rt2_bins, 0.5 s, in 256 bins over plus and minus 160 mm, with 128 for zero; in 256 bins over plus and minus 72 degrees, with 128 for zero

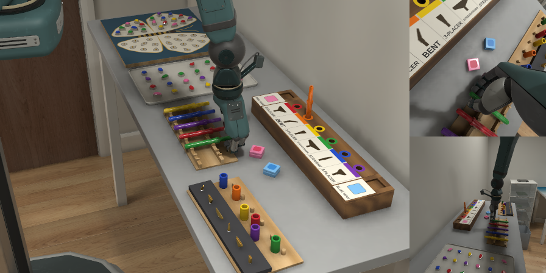R 495 -86 28, -4 59 -81, 10 -80 -59, 15, tips 15 32 124, 21 62 125, 4 62 125. Base. Camera 211 -1149 747, 17 82 -55, 98 -21 -1

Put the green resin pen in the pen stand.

0 128 128 127 128 128 128 236 128 131 128 128 125 128 128 124 128 128 128 128
